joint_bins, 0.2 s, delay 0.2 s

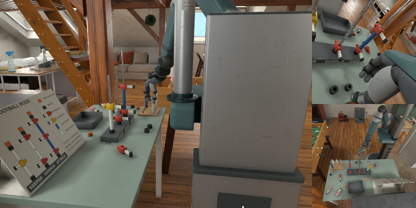R joints -43 33 122 -13 0, 425 358 190, 0 0 -100, 73 68 0, 34, tips 15 22 124, 21 71 125, 4 71 125. Torso joints 696. Base. Camera -696 138 504, 94 16 -28, 17 -99 0

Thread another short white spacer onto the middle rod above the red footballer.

128 128 128 128 128 89 128 128 128 128 128 128 128 128 128 128 152 128 128
